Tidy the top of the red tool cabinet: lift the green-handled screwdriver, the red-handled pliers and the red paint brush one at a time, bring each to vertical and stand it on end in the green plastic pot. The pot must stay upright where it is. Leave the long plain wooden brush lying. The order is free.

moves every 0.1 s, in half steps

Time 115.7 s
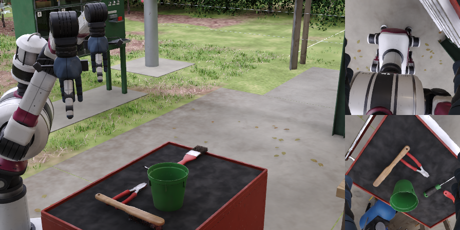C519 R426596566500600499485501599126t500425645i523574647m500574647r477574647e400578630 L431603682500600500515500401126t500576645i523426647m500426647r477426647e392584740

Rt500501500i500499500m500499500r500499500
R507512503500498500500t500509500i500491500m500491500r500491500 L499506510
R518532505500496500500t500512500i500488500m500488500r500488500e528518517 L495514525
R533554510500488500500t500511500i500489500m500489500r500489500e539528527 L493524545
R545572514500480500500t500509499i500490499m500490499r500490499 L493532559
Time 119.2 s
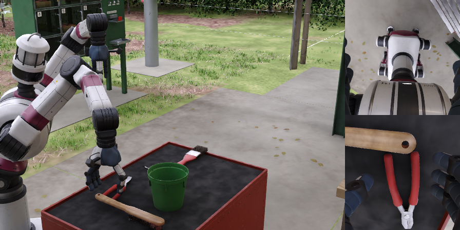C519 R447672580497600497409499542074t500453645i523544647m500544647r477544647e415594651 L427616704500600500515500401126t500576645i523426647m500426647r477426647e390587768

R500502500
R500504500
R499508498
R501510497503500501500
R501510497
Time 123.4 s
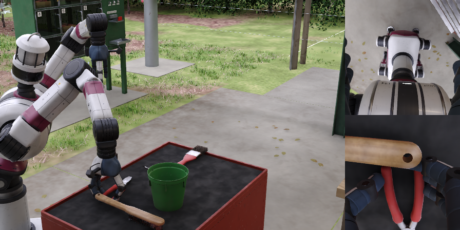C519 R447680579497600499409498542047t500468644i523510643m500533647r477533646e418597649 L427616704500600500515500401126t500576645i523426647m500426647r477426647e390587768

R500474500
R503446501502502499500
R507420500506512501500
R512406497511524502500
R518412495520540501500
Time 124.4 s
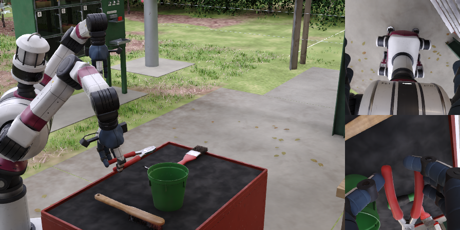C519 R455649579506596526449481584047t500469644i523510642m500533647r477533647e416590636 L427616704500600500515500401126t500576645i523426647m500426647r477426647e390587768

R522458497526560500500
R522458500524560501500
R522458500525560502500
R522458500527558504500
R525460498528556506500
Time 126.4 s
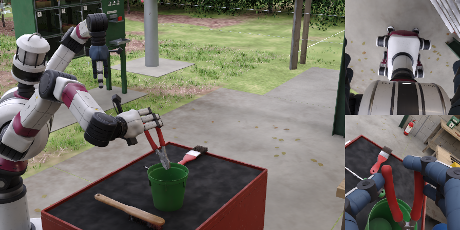C519 R481615577548522585580449468047t500469644i523510642m500533647r477533647e410591594 L427616704500600500515500401126t500576645i523426647m500426647r477426647e390587768

R524484496556516531500
R528486496554514532500
R537484498548514530500
R544482498542514528500
R548482497526510519500
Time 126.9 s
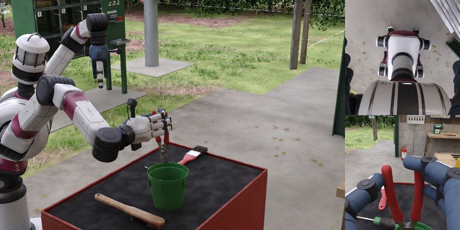C519 R490610576557497582582493443047t500469644i523510642m500533647r477533647e410594590 L427616704500600500515500401126t500576645i523426647m500426647r477426647e390587768

R547486498511506510500
R531492499
hold
hold
hold
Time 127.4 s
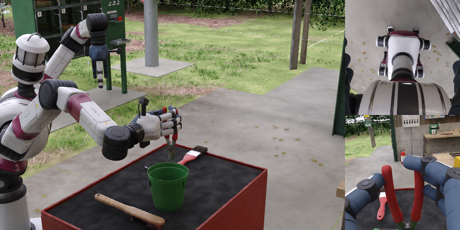C519 R497608576559496581581499441047t500469644i523510642m500533647r477533647e412596589 L427616704500600500515500401126t500576645i523426647m500426647r477426647e390587768

R502518503
R503538508498502501500
R505556511493502504500
R507566514490500507500
R509576518488500508500
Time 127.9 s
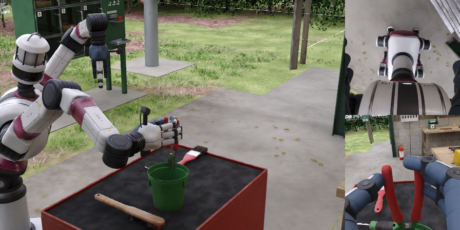C519 R498619578560500580580499440047t500469644i523510642m500533647r477533647e415598591 L427616704500600500515500401126t500576645i523426647m500426647r477426647e390587768

R511580517487500509500
R509578513488500508500
R505570508490500507500
R502558503
R501542502
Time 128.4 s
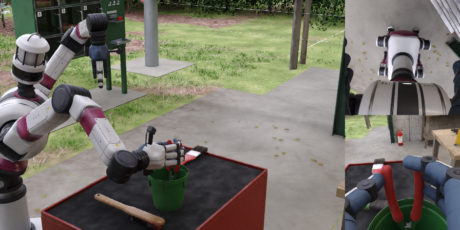C519 R500639581560511580580499440047t500469644i523510642m500533647r477533647e421603594 L427616704500600500515500401126t500576645i523426647m500426647r477426647e390587768

R500522500
hold
R498498501498500501500
hold
R500500500
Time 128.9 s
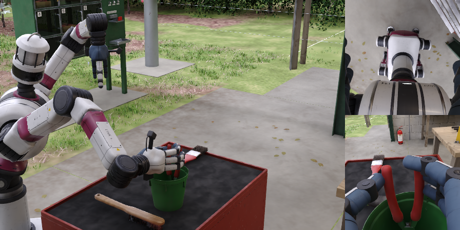C519 R500642581560512579580499440047t500469644i523510642m500533647r477533647e422604594 L427616704500600500515500401126t500576645i523426647m500426647r477426647e390587768

R499504498
R496508498
R496510501
R496510501
R497510499
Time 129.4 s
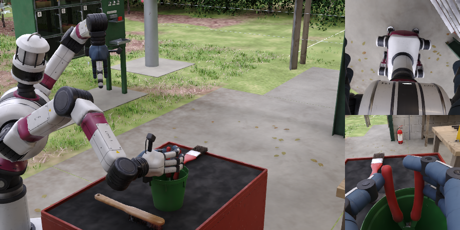C519 R499644581560512579580499440047t500469644i523510642m500533647r477533647e422604593 L427616704500600500515500401126t500576645i523426647m500426647r477426647e390587768

R499510498
R500510500
R500498500
hold
hold
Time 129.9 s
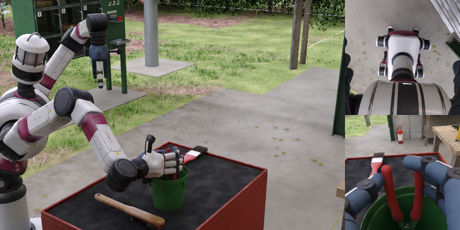C519 R499645581560512579580499440047t500469644i523510642m500533647r477533647e422605593 L427616704500600500515500401126t500576645i523426647m500426647r477426647e390587768

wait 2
R500500500
Rt500516496m500487498r500488498
Rt500503500m500498500r500498500
Rt500499500i500501500m500501500r500501500
Rt500497500i500503500m500502500r500502500
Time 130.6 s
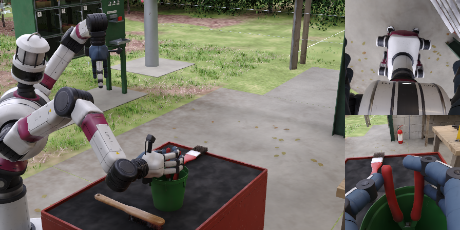C519 R499645581560512579580499440051t500467645i523510642m500535647r477535647e422605593 L427616704500600500515500401126t500576645i523426647m500426647r477426647e390587768

Rt500497500i500505501m500503500r500503500
Rt500494500i500511502m500506500r500506500
Rt500493500i500522503m500506500r500506500
Rt500495500i500522503r500503500
Ri500517502m500500499r500499499
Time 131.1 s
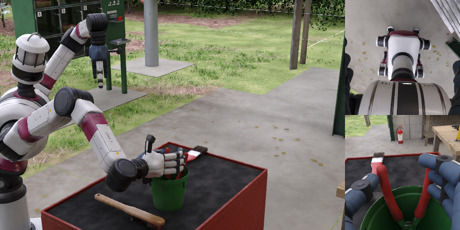C519 R499645581560512579580499440063t500460644i523531646m500541647r477541647e422605593 L427616704500600500515500401126t500576645i523426647m500426647r477426647e390587768

Ri500510501m500498500r500498500
hold
hold
R487482484m500499500r500499500
R473464473
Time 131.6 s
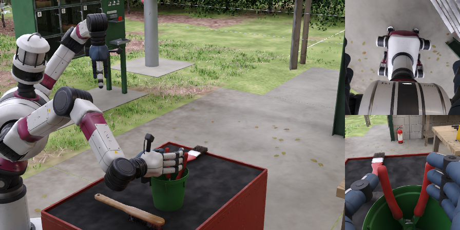C519 R497642579560512579580499440061t500460644i523538646m500539647r477539647e422604593 L427616704500600500515500401126t500576645i523426647m500426647r477426647e390587768

R455442479499504496500
R444434498496510491500
R439446530486514478500
R443466556476516468500t500504501i500496500m500496500r500496500
R452484569468512461500t500505501i500495500m500495500r500495500
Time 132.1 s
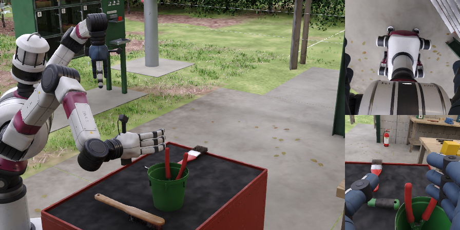C519 R483629584570508571571477433059t500461645i523537646m500537647r477537647e411589603 L427616704500600500515500401126t500576645i523426647m500426647r477426647e390587768

R462492570460504461500m500495500r500495500
R470498567454492463500t500503500i500499500m500498500r500498500
R476502566450478468500t500511498i500495499m500494499r500494499
R483504559449466473500t500504499i500498500m500498499r500498500
R489504553453458478500t500509498i500495499m500495499r500495499
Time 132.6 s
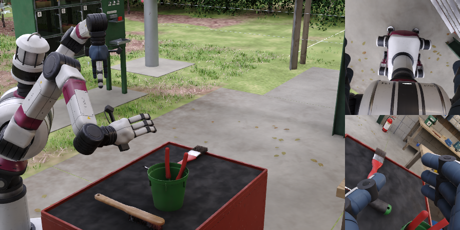C519 R477630601562519576565433464044t500469644i523531646m500531646r477532646e409583620 L427616704500600500515500401126t500576645i523426647m500426647r477426647e390587768

R494504549455452482500t500497500i500501500m500501500r500501500
R499506546459448484500t500496501i500501501
R503508541460446486500i500502501e518514505
R508508538462446486500e515512497
R510508537464444485500e511508488
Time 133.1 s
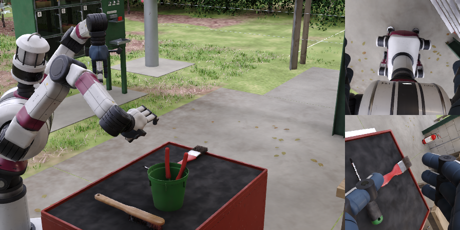C519 R476632613526544586557421523048t500466645i523532647m500532646r477532646e413587624 L427616704500600500515500401126t500576645i523426647m500426647r477426647e390587768

R513510535467442486500e513512487
R516510532469442485500e518516484
R521512532470442484500e520520490
R521510532472442483500e522522490
R522512531474442481500e530528490
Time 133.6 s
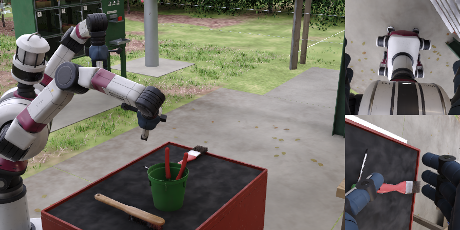C519 R480635621490567574520429567048t500466645i523532647m500532646r477532646e418591621 L427616704500600500515500401126t500576645i523426647m500426647r477426647e390587768

R526514529474442481500e532534498
R527516527474442479500e533534500
R530516528476442478500e526536500
R532518527476442475500e530536502
R534520526475444473500
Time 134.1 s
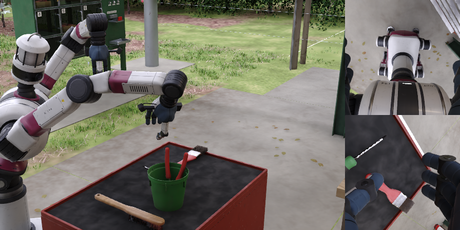C519 R488640628473585544466448579048t500466645i523532647m500532646r477532646e426601620 L427616704500600500515500401126t500576645i523426647m500426647r477426647e390587768

R537524528476446470500
R544530531475448469500
R548538530472452468500
R552552528468460466500
R552566528468470466500e487500590
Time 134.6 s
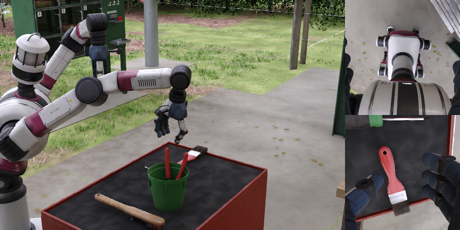C519 R500651635487599510425483564049t500466645i523532647m500532646r477532646e430607633 L427616704500600500515500401126t500576645i523426647m500426647r477426647e390587768

R539582523476484475500
R525592512485496484500
R512582504492502491500
R501562502
R498534501
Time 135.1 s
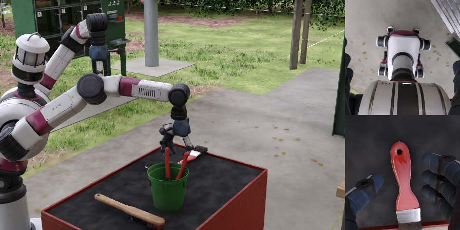C519 R505671637497600499421498562049t500466645i523532647m500532646r477532646e428609648 L427616704500600500515500401126t500576645i523426647m500426647r477426647e390587768

hold
hold
hold
R502510503500496500500
R506520506500494500500t500504500i500496500m500496500r500496500
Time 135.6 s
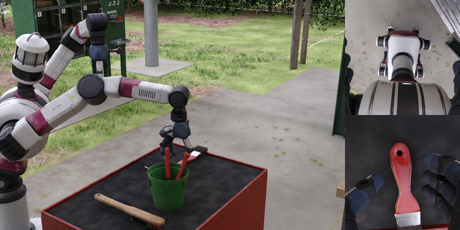C519 R506673637497600499420498560048t500466645i523532647m500532646r477532646e429610648 L427616704500600500515500401126t500576645i523426647m500426647r477426647e390587768

R506532506499492498500t500505500i500495500
R505536504499494498500t500505500i500495500m500495500r500496500
R502532503500496500500t500505500i500495500m500496500r500496500
R501524502t500505500i500495500m500496500r500496500
R500512500t500505500i500495500m500496500r500496500
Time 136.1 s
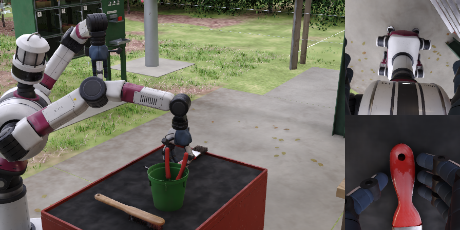C519 R507680638498600499418499557036t500472645i523525647m500526646r477526646e430613650 L427616704500600500515500401126t500576645i523426647m500426647r477426647e390587768

Rt500505500i500495500m500496500r500496500
R500506500t500505500i500495500m500496501r500496501
Rt500506500i500495500m500496501r500496501
Ri500495500m500495500r500496500
Rt500506500i500495500m500494500r500494500
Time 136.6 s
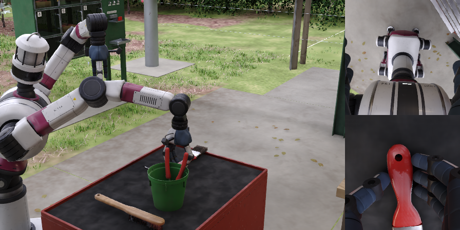C519 R507680638498600499418499557028t500475645i523519647m500520647r477521647e430613650 L427616704500600500515500401126t500576645i523426647m500426647r477426647e390587768

Rt500501500i500499500m500494500r500494500
Rm500499500r500495500
Ri500501499m500500499r500494500
Rt500508498i500495499m500495499r500497499
Rt500519493i500490497m500489496r500493497
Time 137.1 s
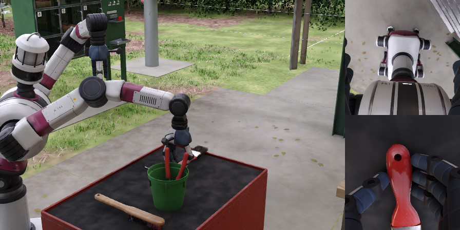C519 R507680638498600499418499557027t500475646i523518647m500519647r477517647e430613650 L427616704500600500515500401126t500576645i523426647m500426647r477426647e390587768

Rt500529488i500485495m500484495r500488495
Rt500531486i500485495m500484494r500487495
Ri500485494r500487495
R497500499t500529487m500484494
R497478499
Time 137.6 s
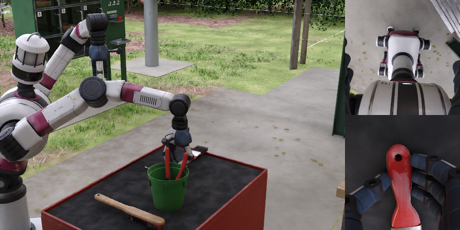C519 R507680638497600499418498557024t500477645i523517647m500518647r477516646e430613650 L427616704500600500515500401126t500576645i523426647m500426647r477426647e390587768

R499450498501502502500
R497418492504514502500
R492404484506526506500
R488410474513542508500
R486426468515556509500e503482446
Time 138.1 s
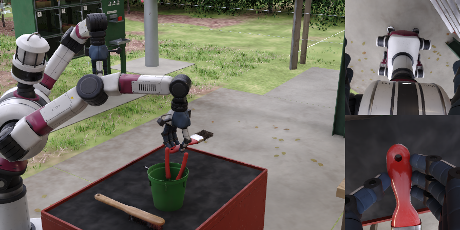C519 R505658634494600506434491575024t500477645i523517646m500518647r477516646e430609643 L427616704500600500515500401126t500576645i523426647m500426647r477426647e390587768

R486440464517562508500e498478449
R485448462516564506500e490472456
R486454464516566506500
R483456463514566507500
R485464462513566506500
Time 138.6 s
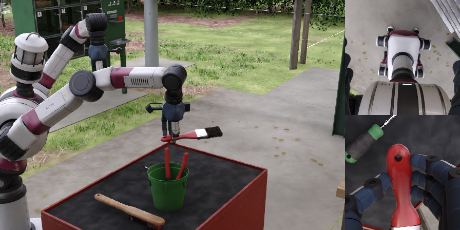C519 R500645625497597523488476596024t500477645i523517646m500518647r477516646e427602632 L427616704500600500515500401126t500576645i523426647m500426647r477426647e389586768

R486466464514566503500
R483462463514566500500
R480460463513566498500
R480462463513566494500
R480464463514566493500
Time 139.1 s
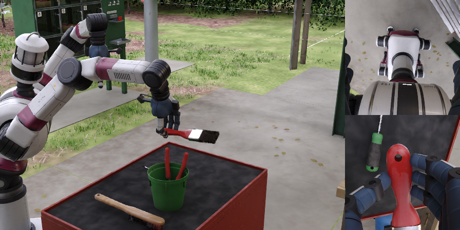C519 R496635615517593533544463582024t500477645i523517646m500518647r477516646e418591632 L427616704500600500515500401126t500576645i523426647m500426647r477426647e389587768

R478462459518566491500
R477462458523562487500e463474527
R476462456529558486500e477490531
R477462458536554486500e491500527
R480462458543548486500e499502510
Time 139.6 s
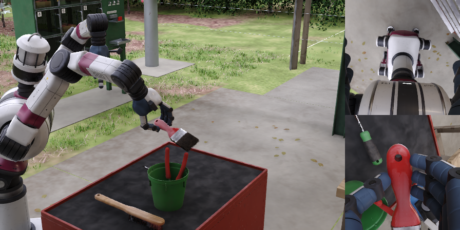C519 R491625604546579540572440535024t500477645i523517646m500518647r477516646e410585638 L428616704500600500515500401126t500576645i523426647m500426647r477426647e390587768

R480464458551540486500e498496489
R482470462556534490500e500494471
R486474464561530494500e501494461
R489476464563526497500e497492452
R489476464565524501500
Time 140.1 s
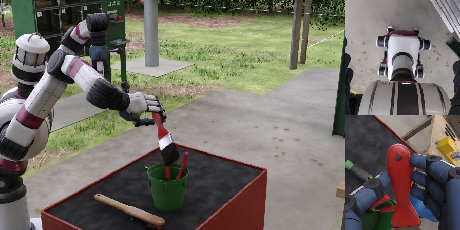C519 R487616595565549558570432478024t500477645i523517646m500518647r477516646e409584631 L427616704500600500515500401126t500576645i523426647m500426647r477426647e390587768

R490478466566520502500
R493478467565518505500
R497480466566516510500
R500480464566514510500i500484494
R504480462567512511500e494504444
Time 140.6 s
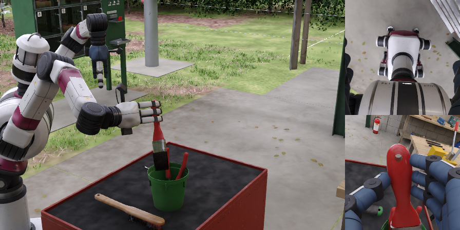C519 R486610585573514566567465434024t500477645i523517646m500518647r477516646e405581615 L427616704500600500515500401126t500576645i523426647m500426647r477426647e390587768

R508480457564510513500e502510448
R519480449556510513500e505514449
R527480442546510513500
R532484446528508510500
R531490456512504504500
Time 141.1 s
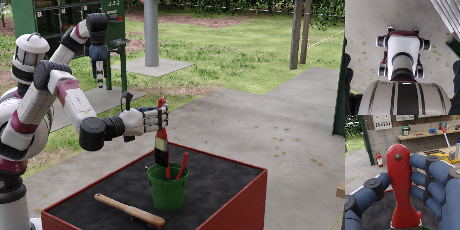C519 R492605572578496563563502422024t500477645i523517646m500518647r477516646e406585601 L427616704500600500515500401126t500576645i523426647m500426647r477426647e390587768

R520496475
R506498491
hold
hold
R501516502501502497500
